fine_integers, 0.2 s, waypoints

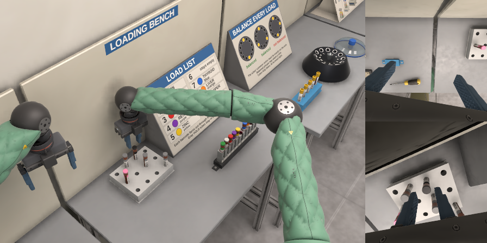R 866 -220 134, 0 0 -100, 5 -100 0, 33. L 733 101 329, 0 0 -100, 0 -100 0, 110. Camera 20 192 1142, 57 -43 -70, -60 -80 0
86566,-22039,13427,-31374,-856,13,3251,73263,10066,32869,-31398,-4,16,11000

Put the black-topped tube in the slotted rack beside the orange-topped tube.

86546,-22109,11653,-31382,-852,30,3251,73286,10066,32850,-31399,1,8,11000
